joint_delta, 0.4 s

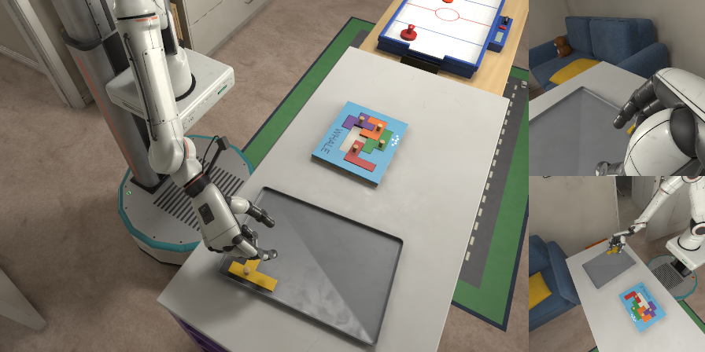R joints 43 24 129 -39 -43 96, 597 -267 92, 60 42 -68, 58 -81 1, 35, tips 21 28 177, 22 106 178, 9 62 106, -14 57 94, -30 56 85. Torso joints 463. Base. Camera 784 -582 856, -31 49 -82, 85 53 0

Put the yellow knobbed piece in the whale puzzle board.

R614532384180502647501t500500500i500499500m500501500r500500500l500500500 B500500500
